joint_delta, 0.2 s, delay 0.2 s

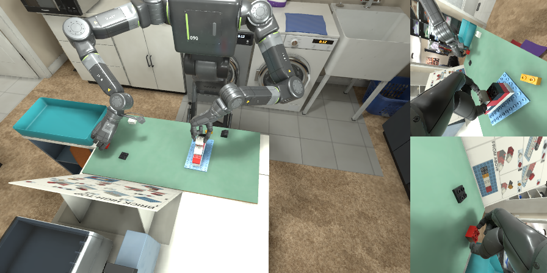R joints 90 48 -123 99 30 -70 65, 518 -369 37, 0 -59 -81, 100 0 0, 22, tips 15 21 124, 16 72 125, 6 43 73, -10 40 66, -21 39 59. L joints 44 34 -50 109 59 -65 -46, 470 56 99, 48 -1 -88, 3 100 1, 15, tips 15 -26 124, 15 -67 125, 7 -45 63, -10 -43 56, -22 -41 51. Torso joints 377. Base. Camera 930 170 781, -57 -11 -81, -18 98 -1

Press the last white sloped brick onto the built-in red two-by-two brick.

R477499515489487502500504t500497500i500503500m500500501r500500501l501500500 L497503495498498509498485t501484495i502516495m500500500r500500500l500500500 T503
